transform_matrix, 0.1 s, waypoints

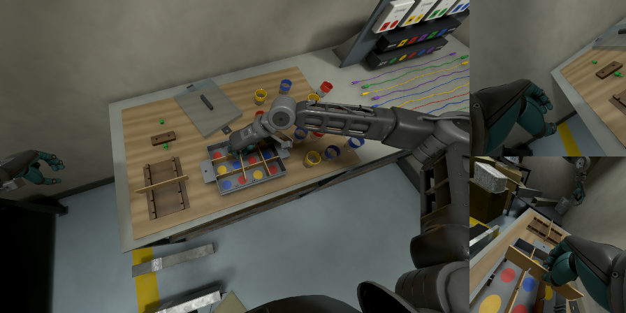R 457 -127 121, 1 4 -100, 14 99 5, 0, tips 15 41 124, 23 54 125, 6 54 125, -11 43 56. L 546 420 200, 0 0 -100, -100 1 0, 27, tips 15 -26 124, 23 -68 125, 6 -68 125, -10 -40 66. Base. Camera 216 -20 697, 38 -14 -91, -34 -94 0
right matrix: -0.990 0.142 0.013 0.457 0.143 0.989 0.045 -0.127 -0.006 0.046 -0.999 0.121; gripper: 0.000; thumb: 0.015 0.041 0.124; index: 0.023 0.054 0.125; middle: 0.006 0.054 0.125; ring: -0.011 0.043 0.056
left matrix: -0.008 -1.000 -0.002 0.546 -1.000 0.008 -0.001 0.420 0.001 0.002 -1.000 0.200; gripper: 0.027; thumb: 0.015 -0.026 0.124; index: 0.023 -0.068 0.125; middle: 0.006 -0.068 0.125; ring: -0.010 -0.040 0.066
base: 0.000 0.000 0.000

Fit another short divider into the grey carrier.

right matrix: -1.000 0.029 0.010 0.459 0.030 0.998 0.050 -0.147 -0.009 0.050 -0.999 0.117; gripper: 0.001; thumb: 0.016 0.055 0.119; index: 0.022 0.047 0.123; middle: 0.006 0.048 0.122
left matrix: -0.008 -1.000 -0.002 0.547 -1.000 0.008 0.000 0.419 0.000 0.002 -1.000 0.201; thumb: 0.015 -0.025 0.124
